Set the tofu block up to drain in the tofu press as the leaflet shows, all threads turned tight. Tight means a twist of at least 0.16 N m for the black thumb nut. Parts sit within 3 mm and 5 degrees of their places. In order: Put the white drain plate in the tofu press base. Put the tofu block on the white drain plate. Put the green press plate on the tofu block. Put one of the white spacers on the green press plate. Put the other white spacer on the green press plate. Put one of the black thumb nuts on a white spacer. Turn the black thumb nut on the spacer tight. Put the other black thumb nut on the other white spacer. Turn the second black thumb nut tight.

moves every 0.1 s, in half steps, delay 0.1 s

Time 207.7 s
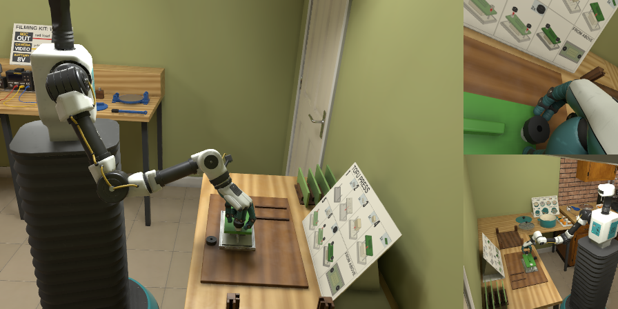C525 R519676505500600499595500468043t516518624i523575626m506576626r490540565l478540558e420652509

R499496503502392499500
R498496501503398501500
R498496501503400501500l501499501
R500494500503402501500
R499496503503404501500
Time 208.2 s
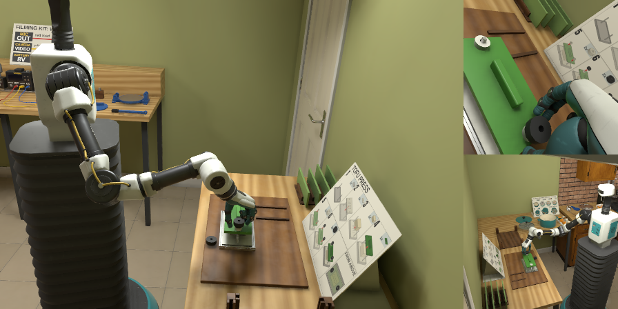C525 R519676505500600499581500558043t516518624i523575626m506576626r490540566l479539559e420641488

R501496502501404502500
R499496503501406502500t499505500i500494500m500494500
R498494504501418502500
R497494502500434500500i500494500m500494500
R498494501500440500500t500504500i500494500m500494500
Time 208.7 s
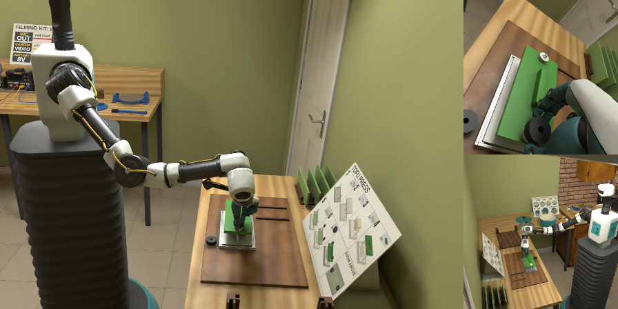C525 R519677505501600499511500599033t515522624i523570626m506570626r490540566l479539560e442628498

R497494502500446500500t500504500i500499500m500494500
R495494503500466500500t500501500m500499499
R494494501498486501500t500506498i500495498m500497498l500500499
Rt500513497i499491498m500495497r500500497l500500497
Rt501518495i499489497m500492497
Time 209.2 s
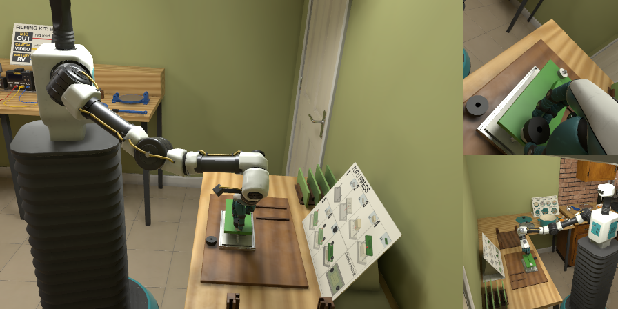C525 R519676505500600500485500599030t515523624i524569625m506568625r490540566l479539559e452619506

Rt501517496r500500497l501500497
R496494500499512498500m500492497r500500497l501501497
R496494500499534498500
R494494499499552498500r500500497l500500498
R496494500502558499500r500500497l500500498
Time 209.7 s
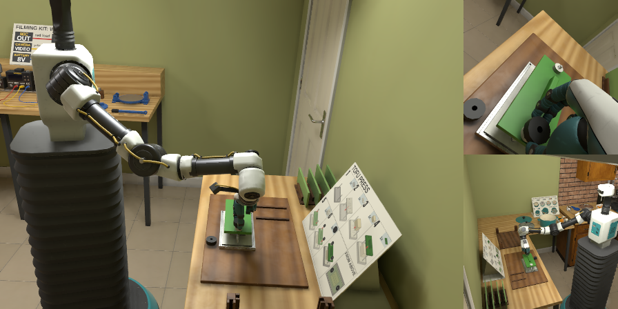C525 R519677505500600499505501600028t513525624i524568625m506567625r490540560l479540554e444627500

R496496500502568499500
R496496500500582500500
R496494500500592500500t504516496r500501498l500501499
R496494500502596499500
R497494502501598497500
